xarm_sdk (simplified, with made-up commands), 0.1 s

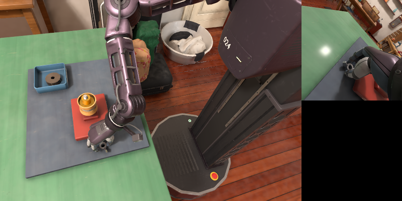R 493 55 26, 0 0 -100, 99 11 0, 18, tips 13 22 105, 20 52 106, 5 54 105, -8 33 55, -18 33 50. Base. Camera 473 302 653, -24 -50 -83, -95 28 10
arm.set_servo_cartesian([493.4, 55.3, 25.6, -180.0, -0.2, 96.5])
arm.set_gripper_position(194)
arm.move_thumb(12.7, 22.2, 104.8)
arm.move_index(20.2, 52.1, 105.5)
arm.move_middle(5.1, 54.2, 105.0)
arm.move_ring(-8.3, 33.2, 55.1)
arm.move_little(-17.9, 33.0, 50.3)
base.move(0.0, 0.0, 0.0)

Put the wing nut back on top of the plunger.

arm.set_servo_cartesian([493.4, 55.2, 25.5, -179.9, -0.2, 96.5])
arm.set_gripper_position(15)
arm.move_thumb(13.7, 34.2, 101.8)
arm.move_index(19.2, 50.1, 104.5)
arm.move_middle(5.1, 48.2, 104.0)
arm.move_ring(-8.3, 34.2, 54.1)
arm.move_little(-17.9, 33.0, 48.3)
